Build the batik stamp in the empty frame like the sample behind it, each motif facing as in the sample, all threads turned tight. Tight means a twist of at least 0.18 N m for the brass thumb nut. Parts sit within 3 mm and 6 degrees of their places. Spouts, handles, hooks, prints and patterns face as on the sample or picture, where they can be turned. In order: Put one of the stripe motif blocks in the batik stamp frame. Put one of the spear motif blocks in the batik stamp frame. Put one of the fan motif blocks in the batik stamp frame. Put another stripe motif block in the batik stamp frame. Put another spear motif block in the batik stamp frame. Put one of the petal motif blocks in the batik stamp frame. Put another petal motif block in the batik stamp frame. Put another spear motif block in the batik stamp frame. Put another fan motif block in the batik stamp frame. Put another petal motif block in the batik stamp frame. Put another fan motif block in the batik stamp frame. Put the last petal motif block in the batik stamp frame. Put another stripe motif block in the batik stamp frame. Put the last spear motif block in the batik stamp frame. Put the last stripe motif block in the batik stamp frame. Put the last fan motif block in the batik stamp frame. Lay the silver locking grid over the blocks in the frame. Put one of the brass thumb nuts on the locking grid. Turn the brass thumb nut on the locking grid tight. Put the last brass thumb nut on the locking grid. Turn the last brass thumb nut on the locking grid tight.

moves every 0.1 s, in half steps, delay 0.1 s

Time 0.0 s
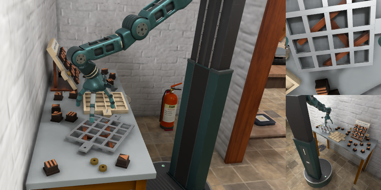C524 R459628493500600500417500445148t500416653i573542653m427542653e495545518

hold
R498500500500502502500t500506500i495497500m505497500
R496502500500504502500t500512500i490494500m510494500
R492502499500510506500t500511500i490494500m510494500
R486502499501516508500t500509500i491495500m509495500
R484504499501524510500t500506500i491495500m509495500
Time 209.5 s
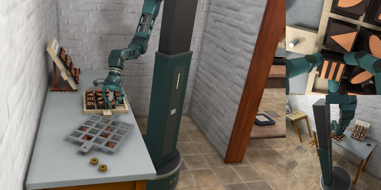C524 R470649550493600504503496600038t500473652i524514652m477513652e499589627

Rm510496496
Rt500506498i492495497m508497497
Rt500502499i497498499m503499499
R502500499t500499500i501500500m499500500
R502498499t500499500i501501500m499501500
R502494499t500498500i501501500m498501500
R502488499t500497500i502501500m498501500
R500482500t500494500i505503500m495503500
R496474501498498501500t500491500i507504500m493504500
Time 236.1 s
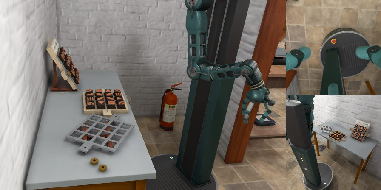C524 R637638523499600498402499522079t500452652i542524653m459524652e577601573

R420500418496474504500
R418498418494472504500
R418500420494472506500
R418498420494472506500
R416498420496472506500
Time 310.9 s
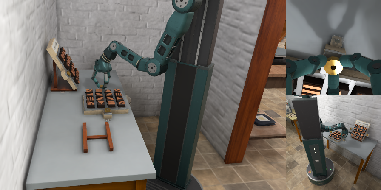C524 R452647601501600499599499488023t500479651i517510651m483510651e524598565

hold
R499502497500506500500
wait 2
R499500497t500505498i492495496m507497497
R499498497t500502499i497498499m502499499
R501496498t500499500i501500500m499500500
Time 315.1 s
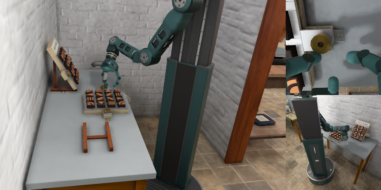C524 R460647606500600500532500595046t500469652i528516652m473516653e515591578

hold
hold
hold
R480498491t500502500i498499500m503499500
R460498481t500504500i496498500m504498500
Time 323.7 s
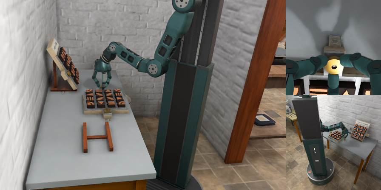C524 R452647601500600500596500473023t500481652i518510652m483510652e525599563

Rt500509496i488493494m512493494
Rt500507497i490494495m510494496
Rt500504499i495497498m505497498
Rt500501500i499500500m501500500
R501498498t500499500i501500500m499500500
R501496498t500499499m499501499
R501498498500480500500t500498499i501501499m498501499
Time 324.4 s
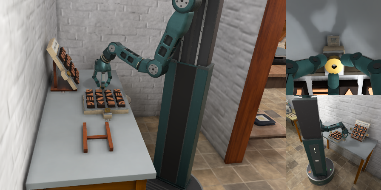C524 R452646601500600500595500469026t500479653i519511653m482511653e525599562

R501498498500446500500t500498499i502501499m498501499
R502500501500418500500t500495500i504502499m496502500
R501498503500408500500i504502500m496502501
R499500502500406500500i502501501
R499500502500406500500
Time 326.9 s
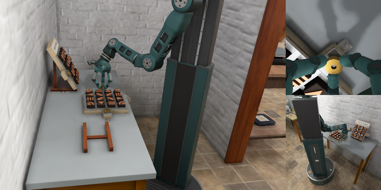C524 R452647601501600500587500549023t500480652i517510652m483510652e518595571

R501500498502594501500
R501500498502594501500t500510496
R501500498500588500500
R501500498502556501500
R501500498502522501500
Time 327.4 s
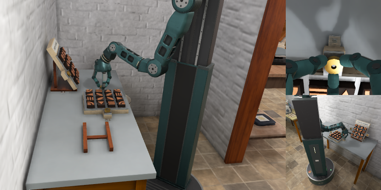C524 R452647601500600499596500472023t500480652i517510652m483510652e524599563

hold
Rt500506497i489493495m510495496
Rt500505498i492495496m507496497
R501498498t500502499i497498499m503499499
Rt500499500i501500500m500500499
R501498498m499501500
R501496498498496499500t500499500i501501500m499501500
R501498498498464499500t500498500i502501500m498501500
R500498500500430500500t500496500i503502500m497502500
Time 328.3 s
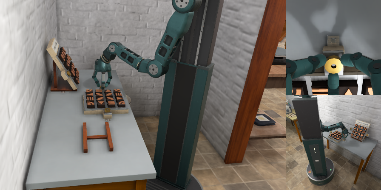C524 R452646601500600500595500470027t500478652i519511653m482511652e525599562

R499498502502410501500i503502499
R499500502500406500500t500498500m497502500
R499500502500406500500t500499500
R499500502500406500500i501501500
R499500502500406500500t500499500
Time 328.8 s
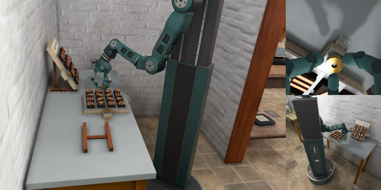C524 R452646601500600500591499541035t500474652i523513652m478513652e520597569

R501500503500408500500
R500498500500408500500
R500498500498412499500
R500500500498442499500
R500500500
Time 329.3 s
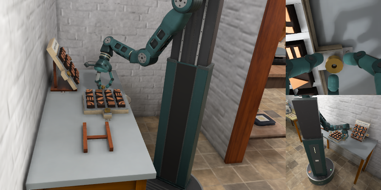C524 R452646601500600500533500594036t500473652i523513652m477513652e510590577

hold
hold
hold
hold
R499500502
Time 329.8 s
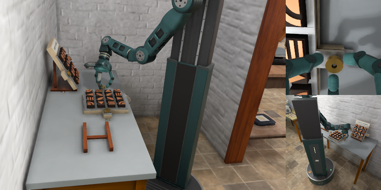C524 R452646601500600500523500597036t500473652i523513652m477513652e509589578

hold
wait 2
R500502500t500504500i497498500m504498500
R500504500
Rt500504500m504498500
R500502500500506500500t500504500i497498500m504498500
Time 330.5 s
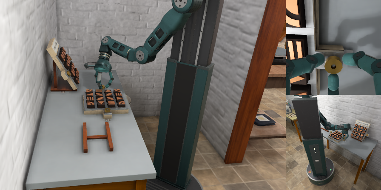C524 R452646601500600500524500597032t500476652i521512652m479512652e508588578

R500502500500536500500t500504500i497498500m504498500
R500502500502570501500t500504500m499500500
R501500498502590501500t500499500i497498501
R501500498500594500500i499499501
R502502501500594500500t500505498i495497497m507496497
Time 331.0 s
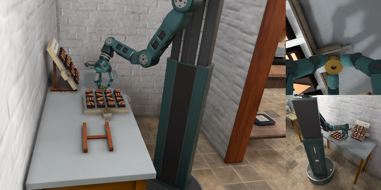C524 R452647601500600500560499580027t500479653i519511653m481511653e514593574

R503502499500594500500t500510496i489494494m513492494
R503502499502594501500t500513495i485492492m517490492
R501500498502594501500
R502500497502592501500
R502500497500588500500
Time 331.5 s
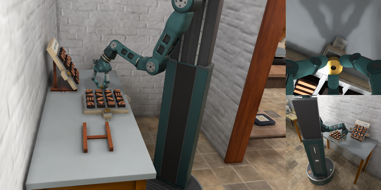C524 R452647601500600500600500509023t500481652i517510652m482510652e523598566

R501500498500558500500
hold
hold
R500500496
Rt500508497i490494495m512493495
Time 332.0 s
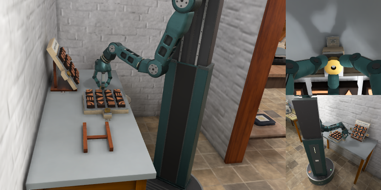C524 R452647601500600500595500468022t500481652i517510652m482510652e525599562

R501498498t500503499i496498498m504498498
Rt500499500i501500500m499500500
R501496498t500499500m499501500
R501496498500494500500t500498500i501501500m499501500
R501496498500464500500t500498500i502501500m498501500
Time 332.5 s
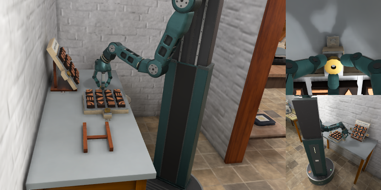C524 R452646601500600500595500469027t500479652i519511652m481511652e525599562

R501498498500430500500t500495500i504502500m496502500
R500500500500410500500t500495500
R499500502500406500500
R499500502500406500500
R499500502500406500500
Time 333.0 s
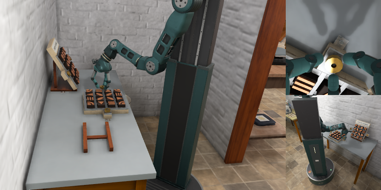C524 R452646601500600500594500533036t500473653i523513652m477513652e522598567

R500500500500406500500
R499498502500408500500
R500500500500408500500
R500500500498412499500
R500500500498442499500
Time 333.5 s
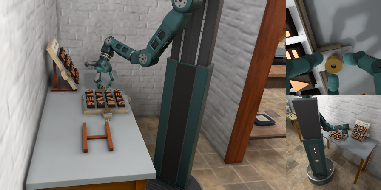C524 R452646601500600501540499592037t500473653i523513652m477513652e513591576

hold
hold
hold
R500500500t500505500i496497500m504498500
R500502500500500500500
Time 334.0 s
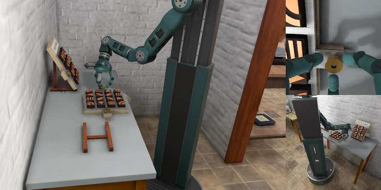C524 R452646601500600500523500597037t500473653i523513652m477513652e509589578

Rt500505500i496497500m504498500
R500502500500506500500t500505500i495497500m504497500
R500502500500536500500t500505500m504497500
R503502499500570500500t500503500i499500500m501500500
R503502499500590500500t500504498i494497497m506496497
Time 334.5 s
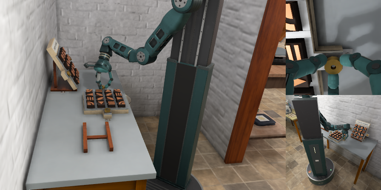C524 R452647601500600500538500592025t500480653i518510653m481511653e510589578

R503502499500596500500t500509496i488493494m512493494
R501502498500596500500t500512494i484491491m516491492
R501500498500594500500
R501500498502594501500
R502500497502594501500
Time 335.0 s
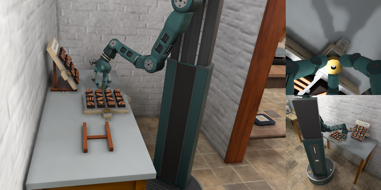C524 R452647601501600499594500534023t500481652i517510652m483510652e520596569

R502500497502594501500
R501500498500588500500
R501500498500558500500
R499498497502524501500
R499498497502506501500
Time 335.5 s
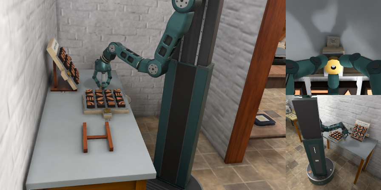C524 R452647601500600500595500469022t500481652i517510652m483510652e525599563

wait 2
Rt500508496i489494494m511494494
R501498498t500503499i496498499m504498499
R501496498t500499500i501500500m499500500
R501496498500494500500t500499500m499501500
R501498498500464500500t500498500i501501500m498501500
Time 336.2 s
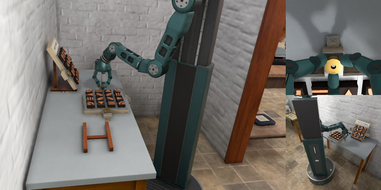C524 R452646601500600500595500468026t500479653i519511653m482511653e525599562

R501498498498430499500t500498499i501501499
R500498500500410500500t500495499i504502499m496502500
R500498500500406500500t500495500m496502500
R499500502500406500500t500497500i503502500
R499500502500406500500
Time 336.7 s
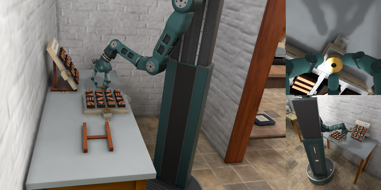C524 R452646601500600500594500533035t500473652i522513652m478513653e522598567

R499500502500406500500
R499500502500406500500
R499500502500406500500
R500500500498412499500
R501498498498444499500
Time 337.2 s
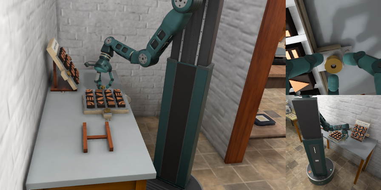C524 R452646601500600501539499592037t500473652i523513652m477513653e512591576

hold
R500500500
R500500500500500500500
hold
hold
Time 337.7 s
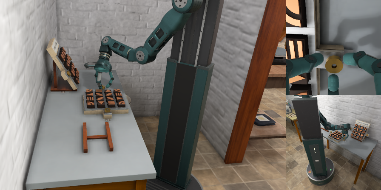C524 R452646601500600500523500597037t500473652i523513652m477513653e509589578

R499502502t500502501i499499501m503498500
Rt500504501i497498501m505497500
R500502500t500505500i496498500
R500502500500506500500t500506500i495497500m505497500
R500502500500536500500t500506500i495497500m505497500
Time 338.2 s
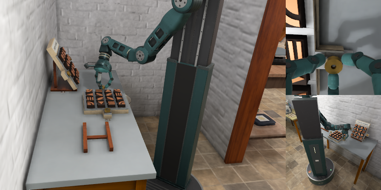C524 R452647601500600500524500597028t500478653i520512653m481511653e509589578

R500502500500572500500t500505500i495497500m501500500
R501502498502590501500t500503498i497498498m504498498
R501502498502594501500t500507496i492495495m510494495
R503502499500594500500t500511494i486492492m516491492
R501500498500594500500t500513494i484491492m517490491
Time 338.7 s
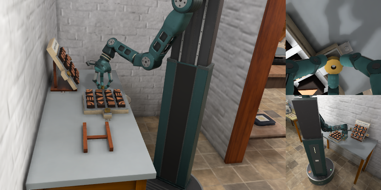C524 R452647601500600500578500563024t500480652i518510652m482510653e516594573

R501500498500594500500
R501500498502594501500
R501500498502596501500
R501500498502588501500
R501500498500558500500
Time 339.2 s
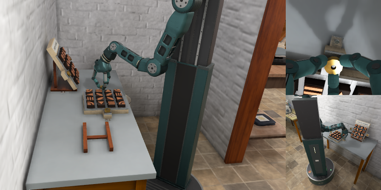C524 R452647601500600500599500485023t500481652i517510652m483510653e524599564

hold
hold
R499498497502500501500t500510496i487493494m514492493
Rt500508497i490494495m511493495
Rt500509496i489494494m512493494
